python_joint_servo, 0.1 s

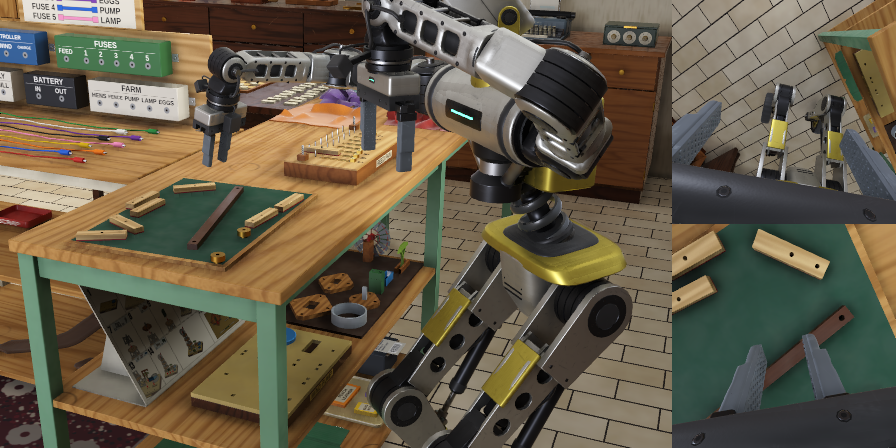R joints 81 78 -74 97 -104 95 76, 429 -480 869, 11 -20 -97, -86 -52 1, 35. L joints 125 45 -89 113 124 -103 72, 333 160 1041, 0 0 -100, 0 -100 0, 110. Torso joints 290. Base. Camera 845 1227 1371, -35 -87 -35, -93 38 1
right.servo_j([1.415, 1.369, -1.295, 1.695, -1.810, 1.649, 1.326])
right.gripper.move(0.035)
left.servo_j([2.180, 0.792, -1.546, 1.979, 2.156, -1.805, 1.263])
left.gripper.move(0.110)
torso.move(0.290)
base.move(0.000, 0.000, 0.000)

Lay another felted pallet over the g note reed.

right.servo_j([1.495, 1.157, -1.371, 1.533, -1.871, 1.660, 1.414])
left.servo_j([2.182, 0.791, -1.545, 1.975, 2.159, -1.808, 1.262])
torso.move(0.288)
